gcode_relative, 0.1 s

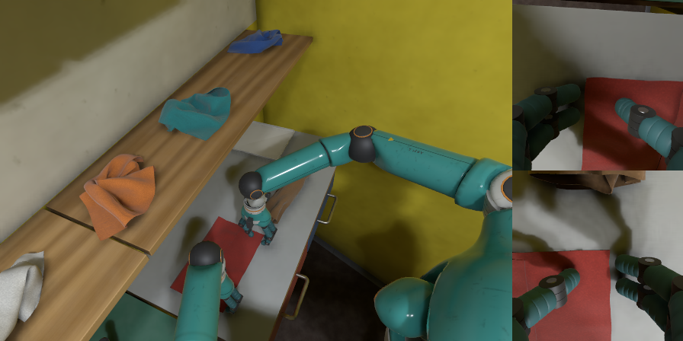R 547 -138 838, 0 1 -100, -100 -10 0, 31, tips 0 -24 145, 12 23 146, -12 23 146. L 530 81 840, 1 0 -100, 99 10 1, 30, tips 0 24 145, 12 -23 147, -12 -23 146. Base. Camera 235 281 1659, 40 -58 -71, -86 -51 -7

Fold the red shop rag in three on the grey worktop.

T2 G91 G1 X0.0 Y0.0 Z0.0 A0.0 B0.0 C0.0 S30.2
